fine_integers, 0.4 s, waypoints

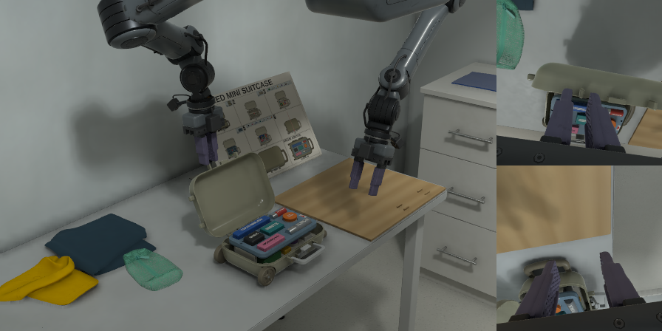R 144 -177 119, -1 38 -93, -100 -3 0, 50. L 394 133 236, -9 -1 -100, 3 -100 0, 19. Base. Camera -732 1076 877, 66 -63 -41, -70 -71 -4
14438,-17718,11865,-20396,19834,3955,5004,39369,13317,23632,31336,511,-1364,1936,0,0,0

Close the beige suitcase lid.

14464,-17692,11888,-20403,19829,3954,5004,39217,13251,21916,31327,525,-1338,1636,-13,-2,1
